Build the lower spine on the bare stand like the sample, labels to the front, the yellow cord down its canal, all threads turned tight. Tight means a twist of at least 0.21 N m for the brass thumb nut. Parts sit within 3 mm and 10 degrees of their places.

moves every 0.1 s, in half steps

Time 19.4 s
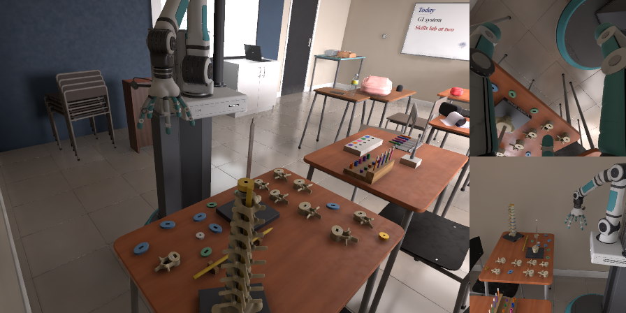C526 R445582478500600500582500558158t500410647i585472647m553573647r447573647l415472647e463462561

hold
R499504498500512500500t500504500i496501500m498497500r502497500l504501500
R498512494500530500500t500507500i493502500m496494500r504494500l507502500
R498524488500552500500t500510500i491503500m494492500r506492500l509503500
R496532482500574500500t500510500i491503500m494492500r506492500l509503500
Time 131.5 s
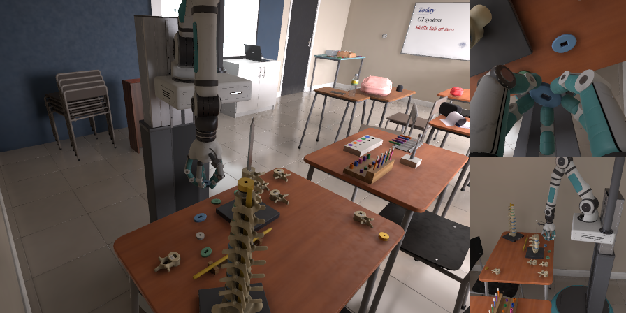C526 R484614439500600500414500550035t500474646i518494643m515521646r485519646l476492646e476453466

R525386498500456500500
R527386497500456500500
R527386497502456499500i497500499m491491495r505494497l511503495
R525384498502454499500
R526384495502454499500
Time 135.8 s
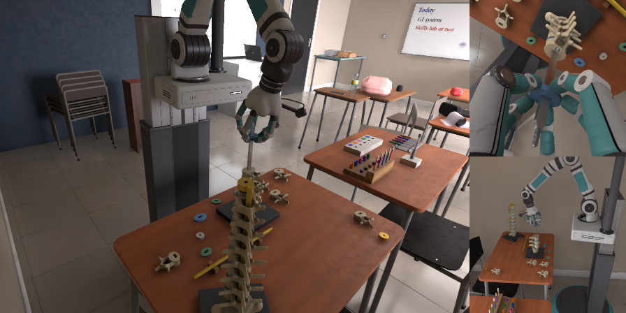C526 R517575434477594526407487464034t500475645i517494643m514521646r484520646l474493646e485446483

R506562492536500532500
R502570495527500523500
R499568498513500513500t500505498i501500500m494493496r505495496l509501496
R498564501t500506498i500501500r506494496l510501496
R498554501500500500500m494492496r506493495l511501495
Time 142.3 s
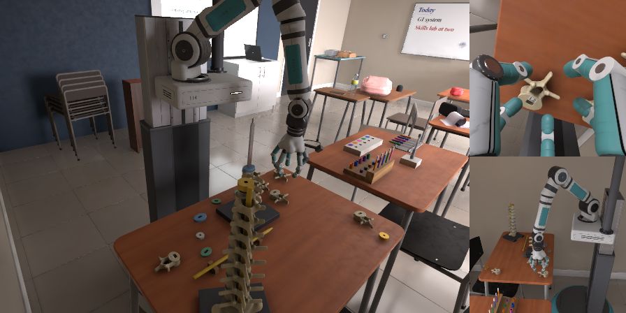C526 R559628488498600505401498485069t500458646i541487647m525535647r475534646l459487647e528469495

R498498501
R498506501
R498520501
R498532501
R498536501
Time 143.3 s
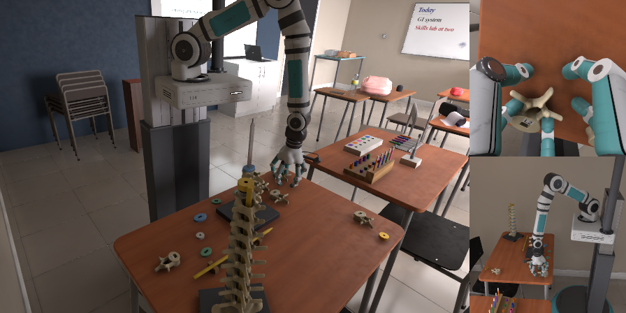C526 R559639488496600507401497484062t500461647i537488647m523532647r477532647l462488647e534479492

R495500504510500505500t500510500i489503500m493491500r507491500l511503500
R495502504510500505500t500506500i489503500m493491500r499500500l499500500
R495502504510500505500t500505500i495501500m497496500
R496500506510500503500t500505500i496501501m497496500
R494500506510500503500t500503499i498501499m498497498r504492498l509504498
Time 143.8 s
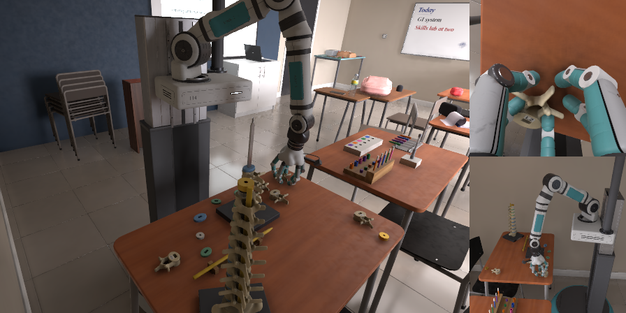C526 R559639489493599515401495484047t500472647i526492646m516522647r478531647l463488647e534480490

R494502506508500504500t500505497i494502497m495493496r508488496l515505496
R495502504506500504500t500507497i491503496m493491495r511485495l518506495
Rt500506497m495493496
Rm497496498
R496492499
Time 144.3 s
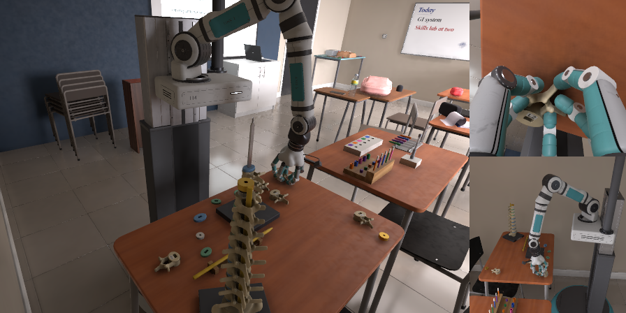C526 R558639490490598518402493484029t500479643i524492645m510514642r485526646l472487646e535481489

R496480499
R498466501i491503496
R498454501
R496452501r503489496
R498458501
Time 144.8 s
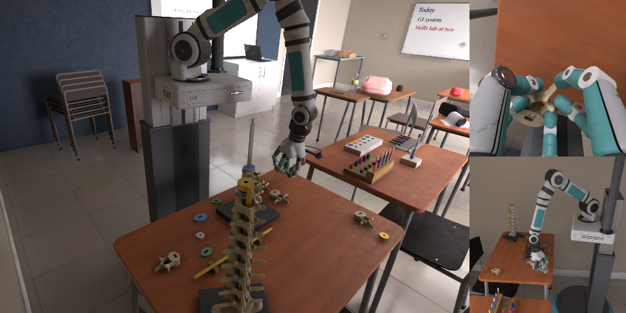C526 R558630490491598518401494484029t500479643i525492646m510513642r486526646l473487646e530474490

R498470501
hold
hold
hold
hold
R492480488
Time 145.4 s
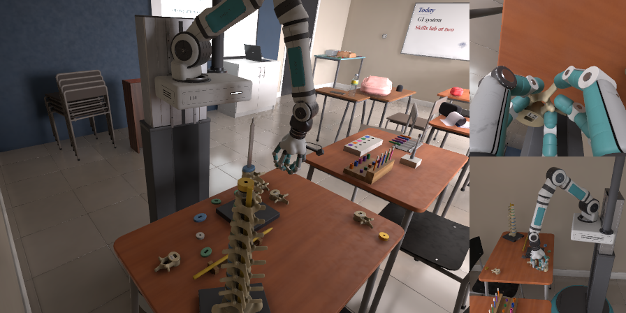C526 R558627490490598518402493484029t500479643i525492646m510513642r486526646l473487646e528471491

R483460476500498500500
R473436458499494498500
R467420446499492498500
R464408438497492499500
R462404437497492499500
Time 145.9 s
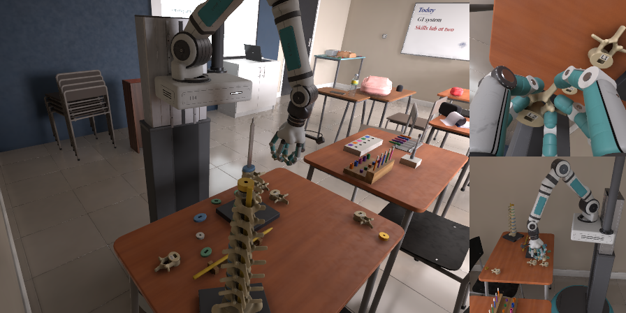C526 R552610478491598517402495479029t500479643i525492646m510513642r486526646l473487646e514459489

R462402437497492499500
R461402435497492499500
R461404435497492499500
R461404435497492499500
R463402435497492499500
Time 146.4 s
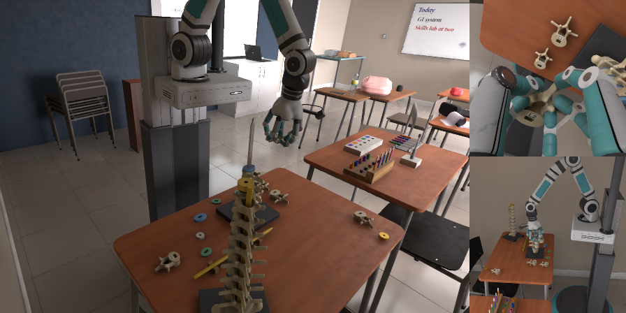C526 R542584460492599514404497472029t500479643i525492646m510513642r486526646l473487646e493446492

R463402435496492499500
R462404437496490501500
R461404435498490501500
R459408429497492499500
R456416426497492499500
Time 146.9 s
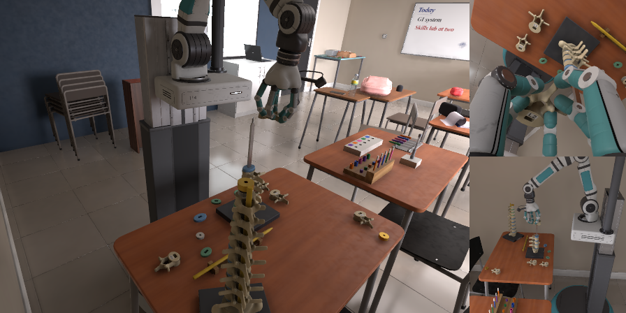C526 R532558442493599511406497465029t500479643i525492646m510513642r486526646l473487646e479440498

R455436424497492499500
R456462428497494499500
R471500453498496501500
R487526479
R497528497
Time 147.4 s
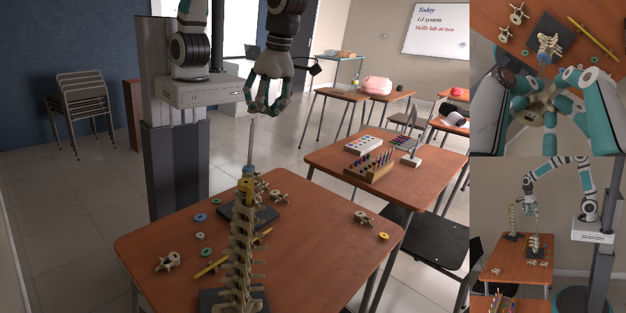C526 R524552427493599509408497460029t500479643i525492646m510513642r486526646l473487646e477441495

R499516503
R499508503
R496508501
R496506501
R496504501
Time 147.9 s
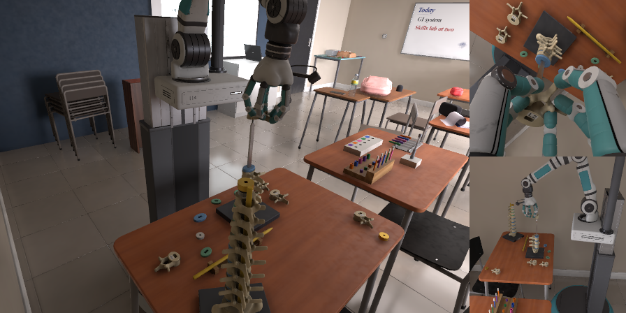C526 R524556427493599509408497460029t500479643i525492646m510513642r486526646l473487646e478441493

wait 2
R498498501
hold
R498500501
R496508501
R496516501
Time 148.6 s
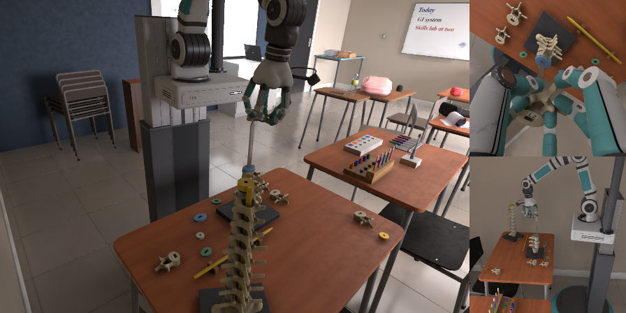C526 R524558427493599509408497460029t500479643i525492646m510513642r486526646l473487646e478441493

R496522501
R498524501
R498532501
R496542501
R498562501
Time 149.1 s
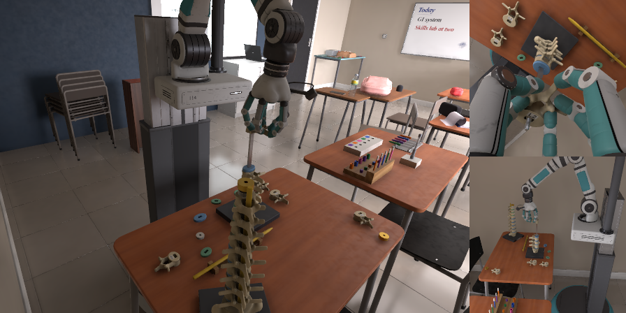C526 R524567427493599509408497460029t500479643i525492646m510513642r486526646l473487646e481443489

R498578501
R498588501
R496586501
R496574501
R496558501
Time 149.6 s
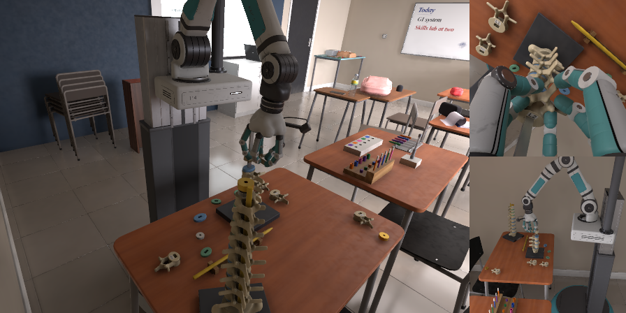C526 R524589427493599509408497460029t500479643i525492646m510513642r486526646l473487646e489450478

R496540501
R498528501t500499501i491503496
R499514498t500494502i497501498m504505502r500494498l504505498
R501504497t500485503i508497500m511514504r494502500l494502500
R502498495t500480503i515495501m515520505r490508501l488499501
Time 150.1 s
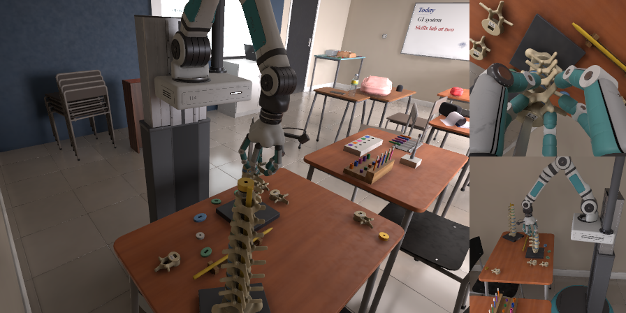C526 R524595427493599509408497460044t500469645i528491645m515521644r483528646l469487646e492453473

R504498494t500484502i516495502m512517504r490508501l487500501
R502498495m507510502r491507501l489500500
R502498495i505499500r496503500l495500500
R501498496m501502500r499501500l499500500
R501498497
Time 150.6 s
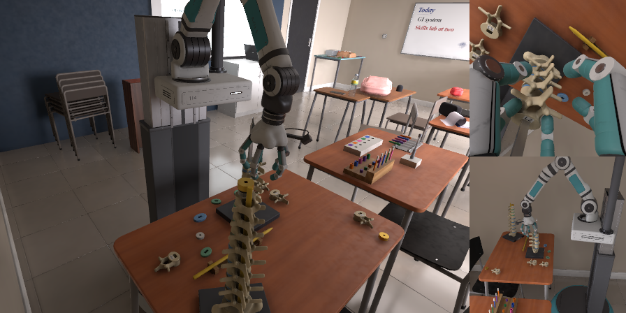C526 R525595425493599509408497460070t500457647i541487646m525534647r474535647l458487647e492454473

R499498498
hold
hold
hold
R498478501
R501458496t500502500i499500500m499498500r501498500l502500500
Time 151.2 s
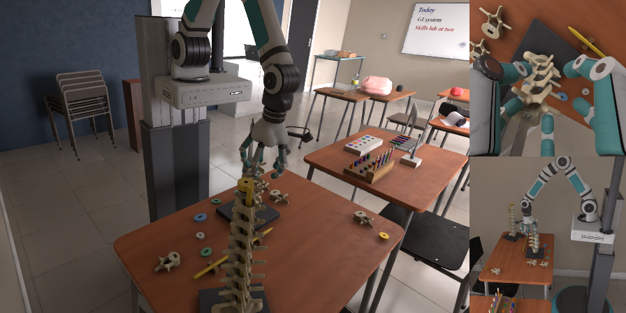C526 R526592425493599509408497460070t500457647i541487646m525535647r474535647l459487647e492453473

R512450475t500505500i496501500m497495500r503496500l506501500
R516458448t500505500r503496500
R482474424499498498500t500504500i496501500r503496500
R439490409497498497500t500503499i497501499m497497499r503497499l504501499
R414498403t500506498i492502498m494493497r505493497l508503497
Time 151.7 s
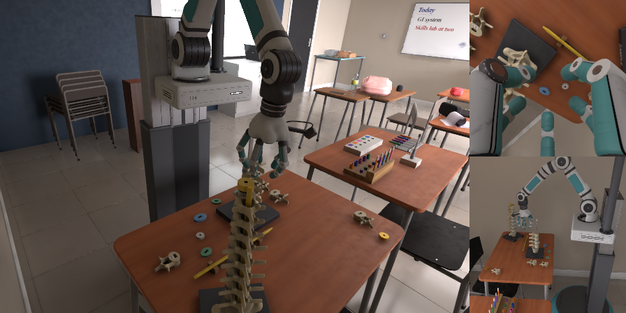C526 R520585407494600508409498460057t500463646i536488646m521529647r478530646l465488646e488454470

R409502406497500497500t500500501i498500500m500500499r501500500l500501500
R405518425495500498500t500499501i500500501m502502501r499501501l498500501
R401536451495500498500t500497501
R409556499495498498500
R425572547495498498500
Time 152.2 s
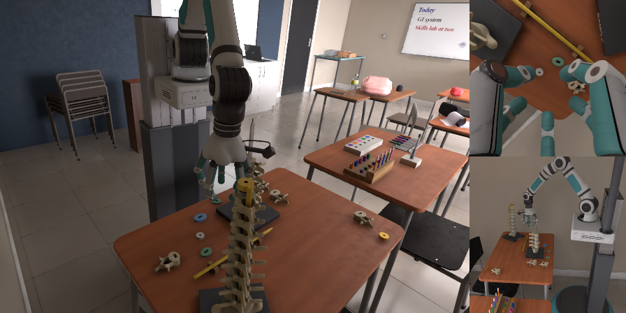C526 R496595395497600505409499459058t500463647i535489646m522530647r478530647l465489647e479458460

R442578579495498498500
R453578590495500498500
R456578593496500499500
R458580593497500499500
R461580583497500497500
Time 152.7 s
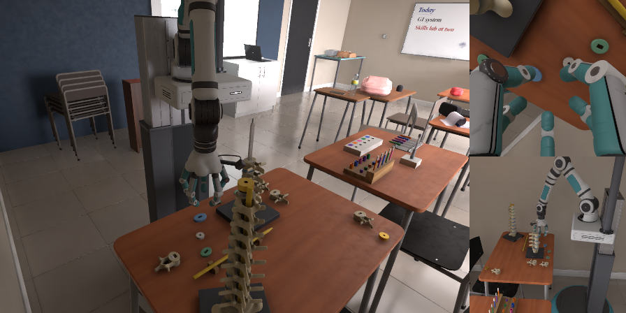C526 R483617418499600501409500459058t500463647i535489646m522530647r478530647l465489647e475460458

R466580569
R479568543
R492550520
R496526508
hold
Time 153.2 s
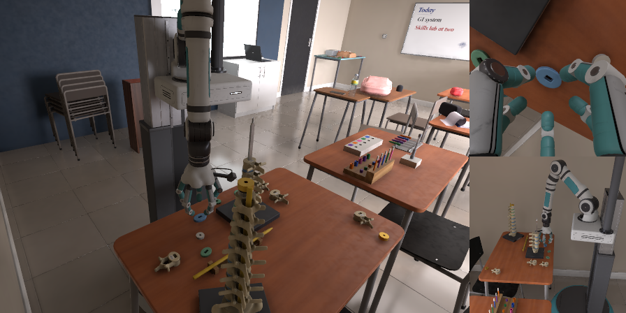C526 R480630426500600501409500459058t500463647i535489646m522530647r478530647l465489647e475468449

hold
R500498500
hold
hold
hold
R501498502
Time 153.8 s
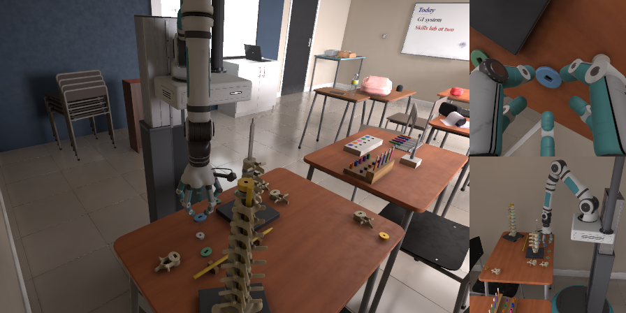C526 R480630426500600501409500459058t500463647i535489646m522530647r478530647l465489647e475469449

hold
hold
hold
R502512499
R503526497
R501532497
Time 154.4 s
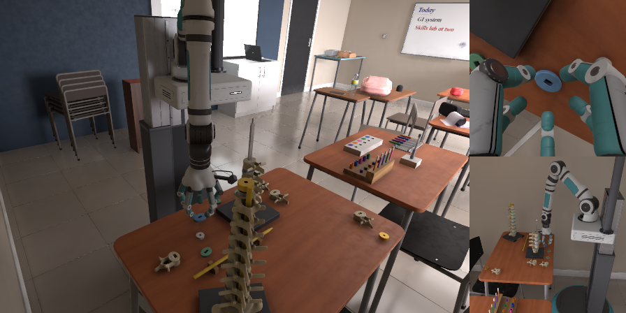C526 R480633426500600501409500459058t500463647i535489646m522530647r478530647l465489647e476471447

R500532500
R501530502
R499524503
R499514503
hold
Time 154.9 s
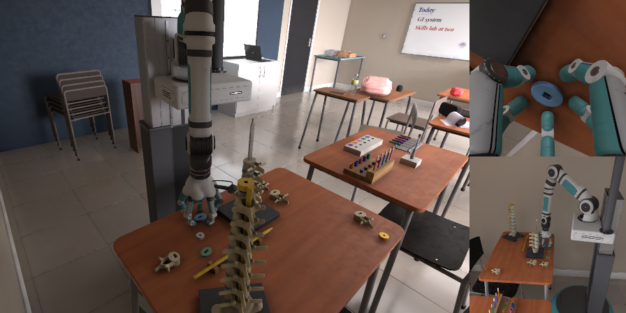C526 R480640425500600500409500459058t500463647i535489646m522530647r478529647l465489647e477477442

hold
Rt500504500i497501500m498497500r502497500l504501500
Rt500507500i494502500m496494500r504494500l507502500
Rt500510500i491503500m494492500r506492500l510503500
Rt500511500i489504500m493490500r507491500l511503500
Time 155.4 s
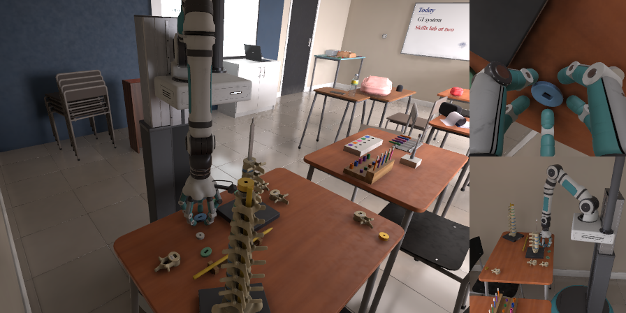C526 R480640426500600500409500459047t500469647i530490647m519526647r482525647l470491647e477477442

Rt500503498i496501498m497496498r503496498l505501498
Rt500506497i491503496m494493496r506492496l509503496
Rt500509496i490503495m493490494r508490494l511504494
Rt500509497m493491496r507491496l510503496
Rt500508497r506492496l508503497
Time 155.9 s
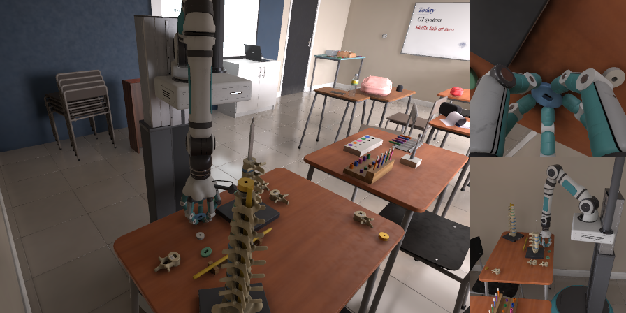C526 R481640426500600501409500459036t500474646i519494643m517520645r486520645l477493645e477477442

Ri497501499m492493496r505492496l508502497
R498492501
R498478501
R498464501
R499454503
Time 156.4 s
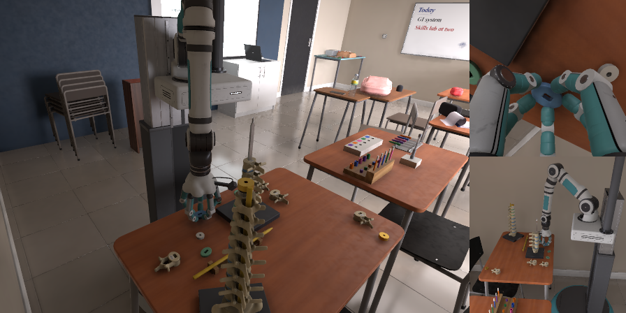C526 R481636426500600501409500459036t500474646i519494643m517521646r485520646l477493645e477474445

R501452502
R500460500
R498474501
R498488501i496501498m491493496
hold
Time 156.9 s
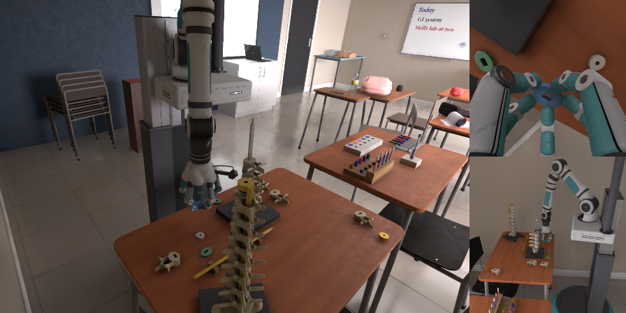C526 R481628426500600501409500459036t500474646i519494643m516521646r485520646l477493645e475467450

hold
R503478501
R508452504
R515422506
R519400506
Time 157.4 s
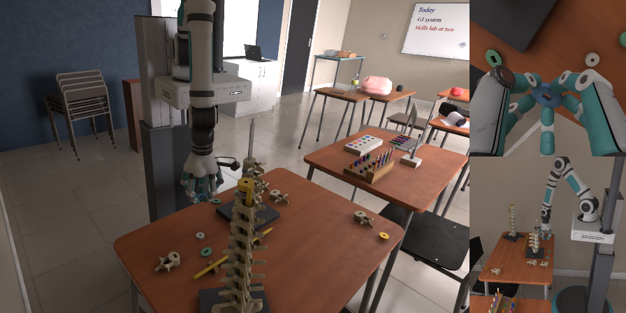C526 R482619426500600500409500459036t500474646i518494643m516521646r485520646l477492646e475459458

R521384506
R522380507500498500500
R522380507
R521380506
R521380506
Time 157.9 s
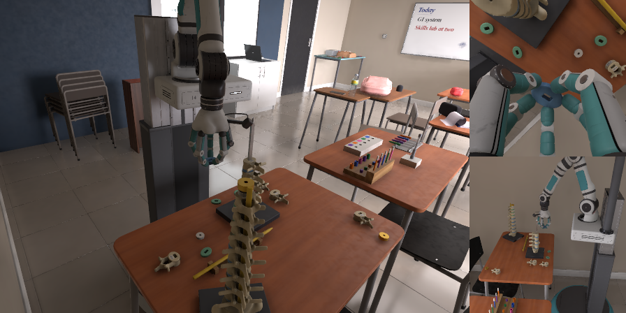C526 R489587427500600500409500458036t500474646i518494643m516521646r485520646l477492646e471443486

R522380507502498499500
R530382509
R541386509
R562402515500498500500i495501497m491493495l508501497
R580422519
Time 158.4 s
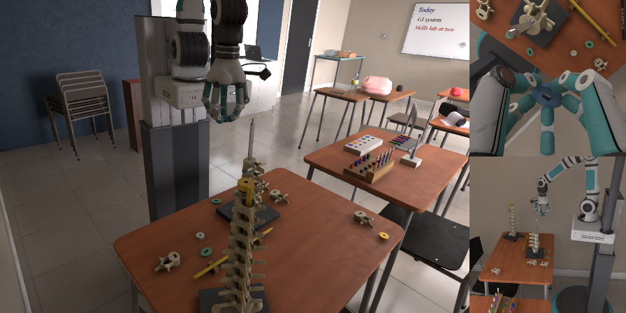C526 R499556430500600499410500457036t500474646i518494643m516521646r485520646l477492646e465437508

R590454522
R586486521
R558516514
R527530505i497500499l508503497
R507528502
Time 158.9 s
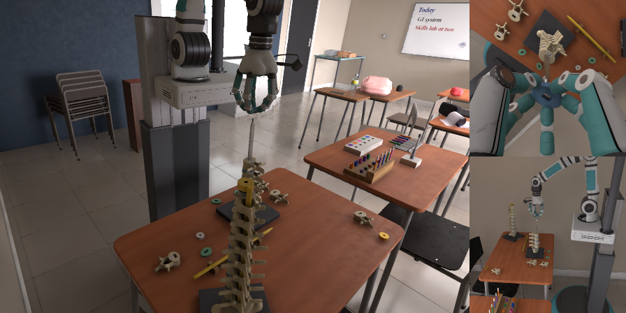C526 R517554435499600500410499456036t500474646i517494642m515521646r484520646l477492646e468438507

R498516501
R496510501
R498508501
R498506501
R497504499
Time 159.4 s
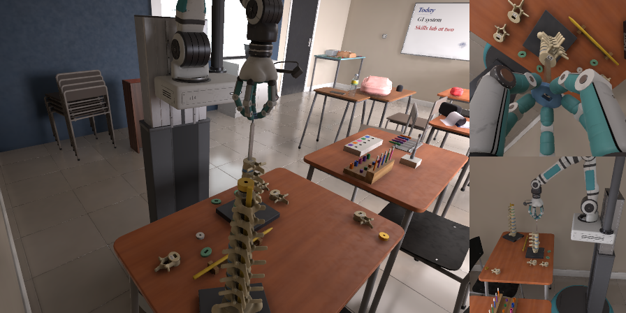C526 R517557435500600500410500456036t500474646i517494642m515521646r484520646l477492646e470438505

hold
hold
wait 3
R496498501
Ri497501499m492494496r507493497l508503496
hold
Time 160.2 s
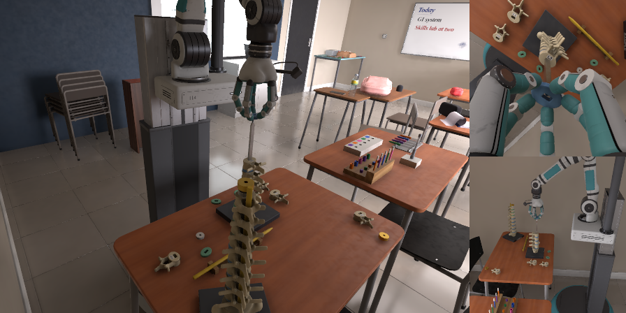C526 R517558435500600500410500456036t500474646i517494643m515521646r484520646l477492646e469438505

hold
R497510499500498500500
R497522499500496500500
R496528499500496500500
R498528501500496500500
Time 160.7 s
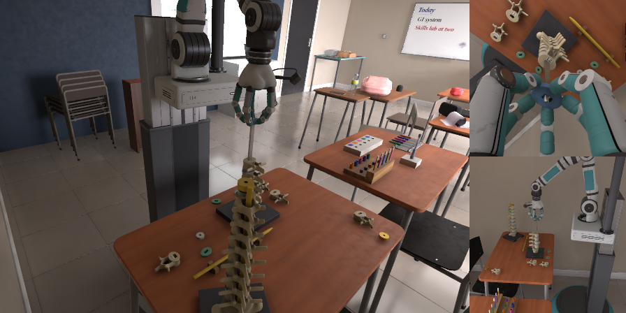C526 R517562435500600500411500454036t500474646i517494643m515521646r484520647l477492646e471438503

R498532501503498501500
R499536498508498506500
R502538495522500520500
R504544492536500532500t500508497r507492495
R505548490543500538500
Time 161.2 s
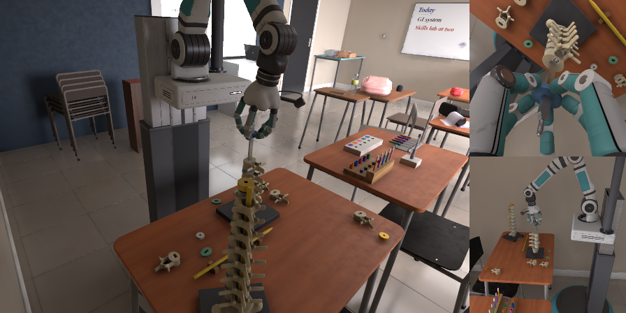C526 R517572434483597519412494453035t500475646i517494642m514521645r483520647l476492646e482444488

R506552492543500538500
R504556492534500531500i498501499m494494497r510492494l511502495
R502558495524500519500
R501552497512500511500i500501500m496494498r512490493l513502494
R498538501t500505498i501500501m497495498r505494497l507502497
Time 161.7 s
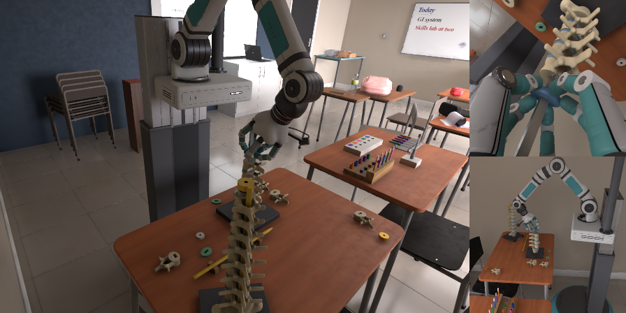C526 R518586434463584541414486451032t500476645i516494642m513520645r485519646l478493645e498461467

R498522501t500502499m498498499r502497498l503501498
Rt500500499i499500500m499500500r499500500l500499500
Rt500499500i500500499m499501500r499501500l499499500
Ri501500499m500501500
R496498501t500499500i502499500r499501500l499500500
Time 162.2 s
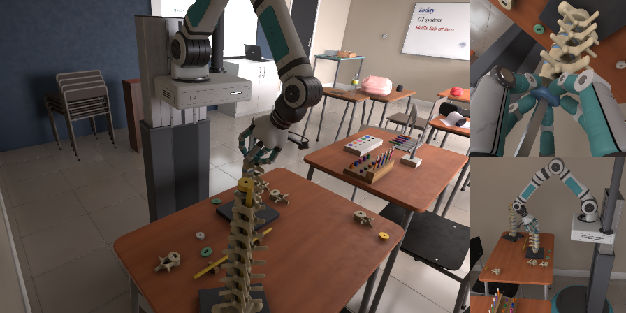C526 R518588434464584540414486451034t500475645i516494642m514521645r484520646l477493645e499462465

Rt500498500m501502499r499502500l498500500
Rt500494500i507498501m503504500r497505500l494498500
Rt500491501i513496503m506507501r495508501l491497501
Rt500492501i513496504l492497501
Ri511497503m504504501l494498501
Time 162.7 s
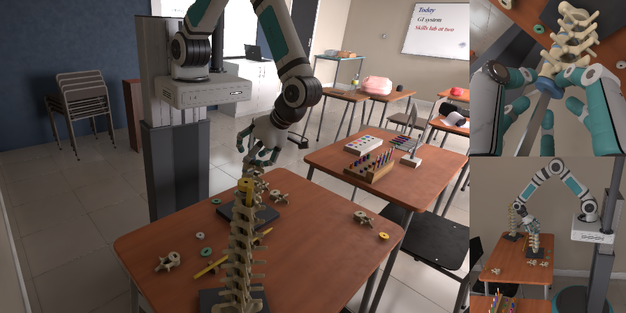C526 R518588434464584540414486451052t500466646i529490645m519528646r480527646l468490646e499462466

Rm503502501r499503500
Ri506499501l498499500
Rt500499500i506499502
Ri506499502
Ri507498502
Ri507498502
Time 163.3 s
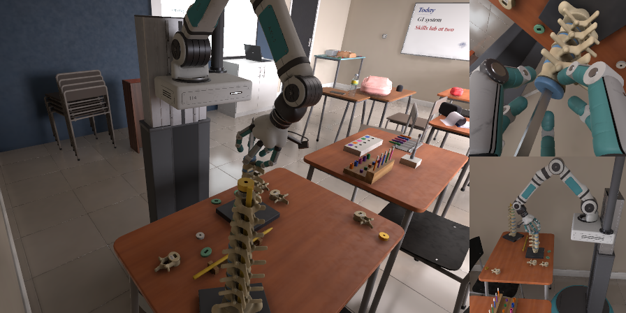C526 R518588434464584540414487451056t500464646i531490645m521529647r479529646l466489646e499462466

Ri508498502
Ri508498503
Ri509498503
hold
R499490498i510497503
R504472494497500499500
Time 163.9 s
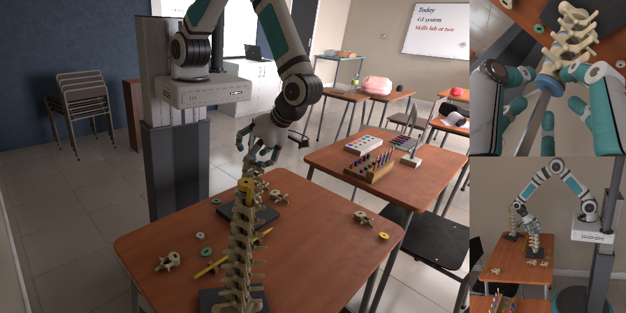C526 R519586433464584540414487451056t500464646i537488648m521529647r479529646l466489646e499461466

R520458478488500489500
R544454455475500477500t500499500i499500499m501501500r499501500l499499500
R568480451475500477500t500496500i499500498m503504500r497503500l496498500
R588522466482500485500t500493500i501499498m504506500r496505500l493498500
R595560487490500491500i502499499
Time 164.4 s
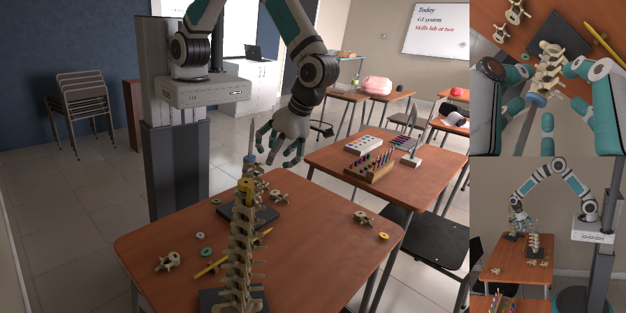C526 R536584424477594525412491453065t500459646i540487647m524533647r476532646l461488646e499459469

R590578505494500494500r498503500
R575586529491500492500
R560590551488502489500
R537590572485504486500
R517586585482504483500
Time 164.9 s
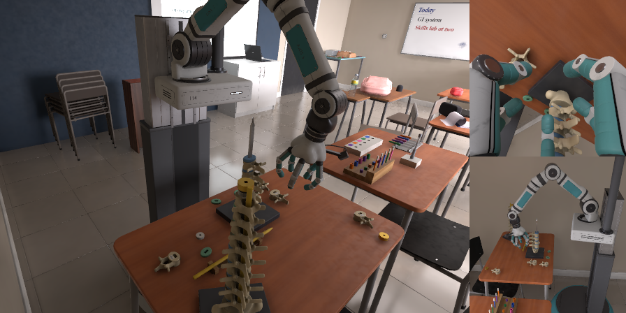C526 R553608435486598515411494455070t500457646i541487647m525535647r475534646l459487646e512469469

R503582588481504481500
R496580580482502483500
R492572556487502487500
R493558528494502494500
R497534510
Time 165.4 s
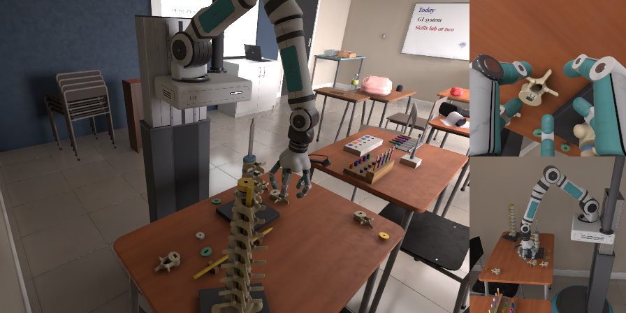C526 R553627450496600504410498457070t500457646i541487647m525535647r475534647l459487646e519472473

R499512503
R498500501
hold
hold
R498508501
